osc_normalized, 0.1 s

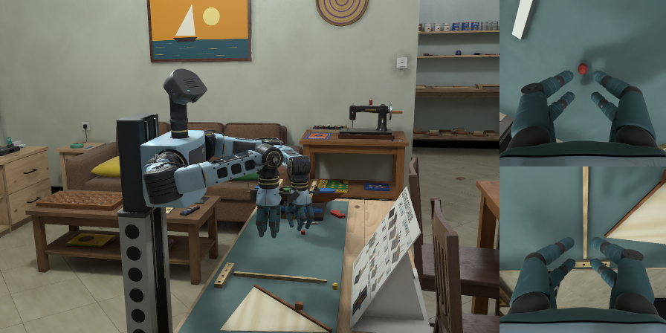R 435 -339 159, 0 1 -100, -3 -100 -1, 23, tips 19 -19 131, 19 19 131, -19 20 131, -19 -20 131. L 483 29 50, 0 0 -100, 70 -71 0, 26, tips 19 21 131, 19 -21 131, -19 -21 131, -19 21 131. Base. Camera 682 -1753 687, -20 95 -23, 98 20 -2

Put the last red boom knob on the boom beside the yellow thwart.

[0.000, 0.000, 0.000, 0.000, 0.000, 0.000, 0.59, 0.000, 0.000, 0.000, 0.000, 0.000, 0.000, 0.000, 0.000, 0.000, 0.000, 0.000, 0.000, -0.003, 0.004, -0.025, 0.000, 0.000, 0.000, 0.54, 0.000, 0.000, 0.000, 0.000, 0.000, 0.000, 0.000, 0.000, 0.000, 0.000, 0.000, 0.000, 0.000, 0.000, 0.000]
